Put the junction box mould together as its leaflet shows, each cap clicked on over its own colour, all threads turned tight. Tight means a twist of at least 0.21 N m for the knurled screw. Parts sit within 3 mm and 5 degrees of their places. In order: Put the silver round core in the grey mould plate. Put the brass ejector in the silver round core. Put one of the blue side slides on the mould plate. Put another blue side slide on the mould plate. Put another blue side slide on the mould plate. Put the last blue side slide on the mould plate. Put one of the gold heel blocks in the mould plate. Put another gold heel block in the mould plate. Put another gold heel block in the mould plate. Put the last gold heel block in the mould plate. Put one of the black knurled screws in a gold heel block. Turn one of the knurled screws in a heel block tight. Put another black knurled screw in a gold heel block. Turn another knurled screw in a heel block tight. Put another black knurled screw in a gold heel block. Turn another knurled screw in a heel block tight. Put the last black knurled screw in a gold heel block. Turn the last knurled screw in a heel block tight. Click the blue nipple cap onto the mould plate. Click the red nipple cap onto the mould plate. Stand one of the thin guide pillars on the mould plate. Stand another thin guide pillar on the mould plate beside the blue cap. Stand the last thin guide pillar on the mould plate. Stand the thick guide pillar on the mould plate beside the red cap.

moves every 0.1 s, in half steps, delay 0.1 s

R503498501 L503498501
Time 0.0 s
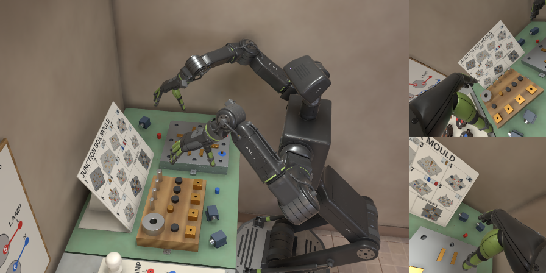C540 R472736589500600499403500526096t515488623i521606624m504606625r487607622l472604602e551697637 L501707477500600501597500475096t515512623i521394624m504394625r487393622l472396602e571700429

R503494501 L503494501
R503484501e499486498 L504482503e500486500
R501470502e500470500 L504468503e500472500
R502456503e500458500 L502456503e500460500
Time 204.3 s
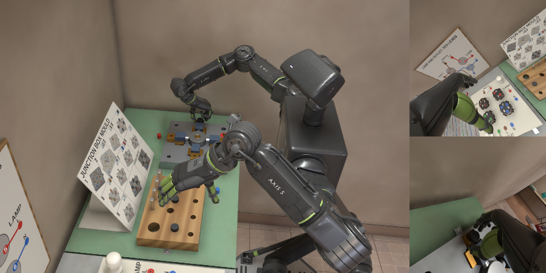C540 R505769613500600500591500541037t515520624i524573625m507572626r490540566l479539560e549696619 L500673408500600501600500491096t515512623i521394624m504394625r487393622l472396602e577666372

Rt500511500i500488500m500487499
Rt500511500i500488500m500488500
Rt500510500i500494500m499498500
R500498500500502500500t500505498i499497499m499497498
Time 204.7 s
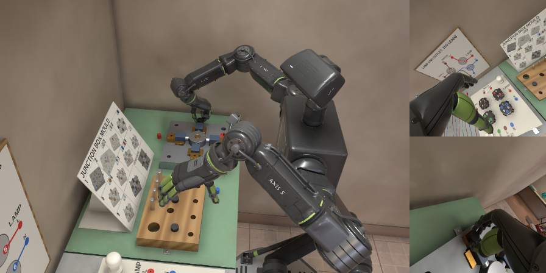C540 R505769613500600500591500541022t515527625i525564626m507564626r490540566l479539560e549696619 L500673408500600501600500491096t515512623i521394624m504394625r487393622l472396602e577666372

R500500500500504500500t502518494i498492497m499491496r500501498l500500498
R503500501500506500500t503528488i497485494m499485493r500500497
R503498501500510500500t504531488i497484494m499484493r500500497l501500497
R502498499500528500500t504531488i497483494m500483493r500500497
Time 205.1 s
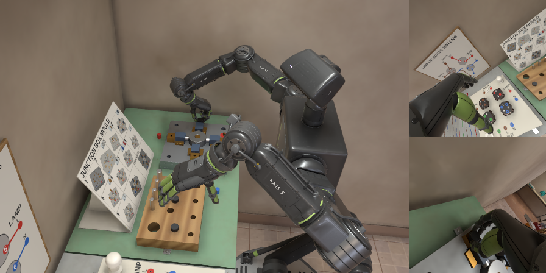C540 R505769613500600500593500537019t514529624i524563625m505563625r490540563l479539557e549696619 L500673408500600501600500491096t515512623i521394624m504394625r487393622l472396602e577666372

R502498499500548500500m500484493r500500497l501501497
R502498499500560500500r500500497
R502498499500564500500t508531487r500500497l500500498
R503498496498564501500t509532487m499483492r500501497l500500498
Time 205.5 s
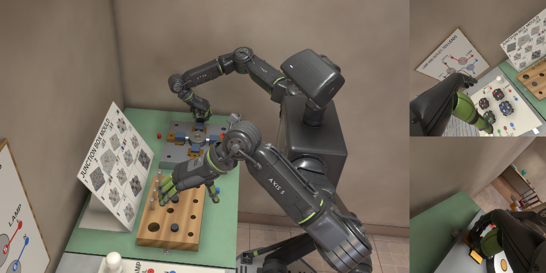C540 R505769613501600500600499497019t510529624i524562625m506563625r490540560l479540554e548698619 L500673408500600501600500491096t515512623i521394624m504394625r487393622l472396602e577666372

R503498496498564501500
R500496496500554500500t512532488m499482492r500501498l500501498
R500496496501538502500t515532487i497486495
R500496496499520503500
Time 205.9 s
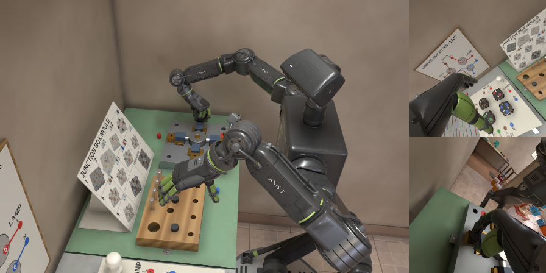C540 R506769614501600500592499460018t507529623i524560625m507564626r490541557l479540552e550700620 L500673408500600501600500491096t515512623i521394624m504394625r487393622l472396602e577666372

R500496496499508503500t517532487m498481491r499501499l500501499
hold
Rt519532487r500501499
Rt514524492i497490496m500486494
Rt505509498i499496499m500495498
R500496496500500500500t500499500i500501500m500501500
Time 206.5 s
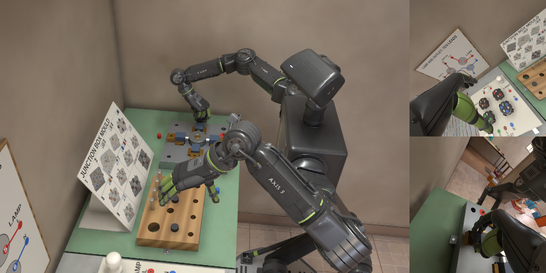C540 R505769613500600500591500458018t507529623i525561625m507564626r490542556l478541551e550700620 L500673408500600501600500491096t515512623i521394624m504394625r487393622l472396602e577666372

R500498496500496500500t500497500i500503500m499503500r500499500
R500498496498492501500t500495500i500505500m499505500
R500498496499486503500t505492500i500511500m500510500r500498503l500499504
R500498496501478502500t506494501i499510500m500511500r500499506l500499503
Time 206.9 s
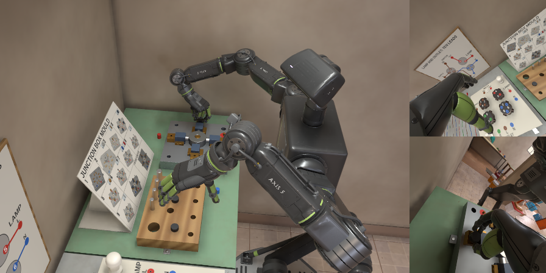C540 R505769613500600500592499461026t507525623i525565625m506566625r490541556l478541551e550700620 L500673408500600501600500491096t515512623i521394624m504394625r487393622l472396602e577666372

R503498496500462500500t506497501i499505500m500512501l501498506
R503498498500448500500t504500501m500508501r500500503l500500503e492486493
R502496499500434500500m500499500r500500502l500500503
R503498501500426500500m500495500r500500502l500500502
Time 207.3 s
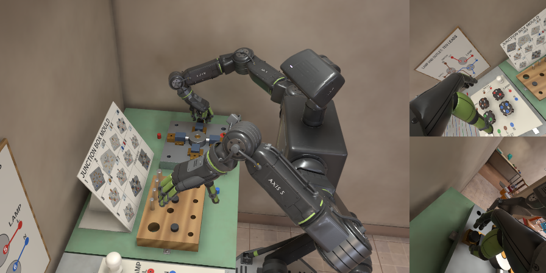C540 R505769613500600500600500498039t514521625i524572625m506578625r490540562l478540557e548697619 L500673408500600501600500491096t515512623i521394624m504394625r487393622l472396602e577666372

R503498501500428500500t501501500
R503498501501436502500r500500502
R503498501501462502500r500500502l501500501
hold
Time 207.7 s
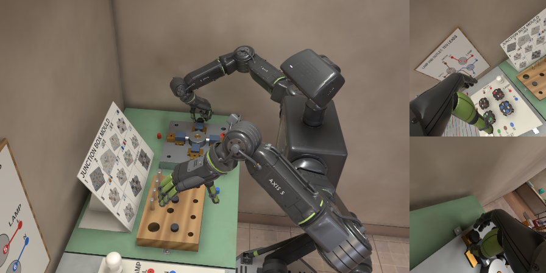C540 R505769613499600500591501541036t515521625i524572625m506573625r490540565l479540559e549696620 L500673408500600501600500491096t515512623i521394624m504394625r487393622l472396602e577666372

hold
Rt500507500i499494500m500494500
Rt500513500i499488500m500488500
Rt500512500i500488500m500488500
Rt500503498i500500499m500500499
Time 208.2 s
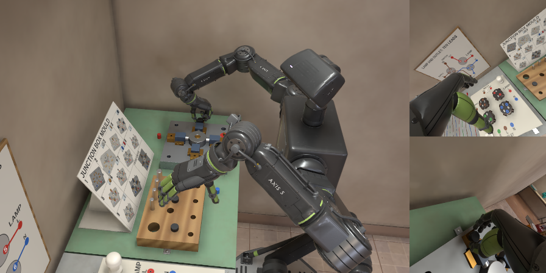C540 R505769613500600500591500541023t515527625i524565626m506565626r490540566l479540559e549696619 L500673408500600501600500491096t515512623i521394624m504394625r487393622l472396602e577666372

R502498499500502500500t501515495i499497498m500498497r500500498l500500499
Rt503527490i498491496m499492495r500500497l500500497
R503498501500506500500t503530488i498487496m499488495
R504496503500512500500i498486495r500500497l500500498
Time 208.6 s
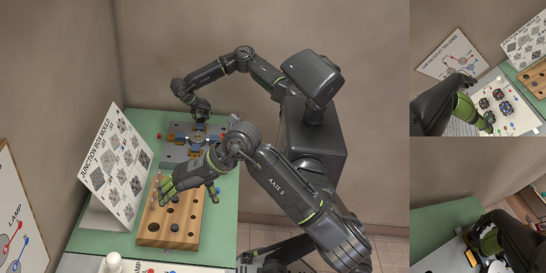C540 R505769613500600500592500540020t515530624i524565625m506565624r491540563l479540557e549696619 L499673408500600501600500491096t515512623i521394624m504394625r487393622l472396602e577666372

R505496502500530500500t504530488i497483495m500486495r500500497l500500498
R504496500500548500500l501501498
R504496500500558500500i498485495r499500497l501501498
R503498498500564500500
